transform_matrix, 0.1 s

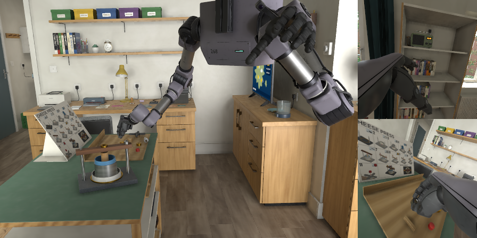R 191 -627 131, 19 -34 -92, -32 -91 27, 13, tips 15 33 124, 22 61 125, 5 60 125, -12 43 56, -28 40 50. L 566 430 598, 79 -15 -59, -46 -78 -42, 96, tips 15 12 123, 26 -105 124, 5 -106 125, -16 -106 122, -40 -102 103. Base. Camera 1095 722 607, -69 -68 -24, -70 71 -2
right matrix: 0.927 -0.325 0.186 0.191 -0.249 -0.906 -0.342 -0.627 0.280 0.271 -0.921 0.131; gripper: 0.013; thumb: 0.015 0.033 0.124; index: 0.022 0.061 0.125; middle: 0.005 0.060 0.125; ring: -0.012 0.043 0.056; little: -0.028 0.040 0.050
left matrix: 0.397 -0.459 0.794 0.566 -0.605 -0.782 -0.149 0.430 0.690 -0.421 -0.589 0.598; gripper: 0.096; thumb: 0.015 0.012 0.123; index: 0.026 -0.105 0.124; middle: 0.005 -0.106 0.125; ring: -0.016 -0.106 0.122; little: -0.040 -0.102 0.103
base: 0.000 0.000 0.000

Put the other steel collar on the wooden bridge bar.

right matrix: 0.939 -0.274 0.205 0.241 -0.198 -0.923 -0.330 -0.600 0.280 0.270 -0.921 0.149; gripper: 0.000; thumb: 0.018 0.061 0.112; index: 0.021 0.045 0.119; middle: 0.005 0.044 0.117; little: -0.027 0.040 0.051
left matrix: 0.397 -0.460 0.794 0.566 -0.606 -0.782 -0.150 0.430 0.690 -0.421 -0.589 0.598
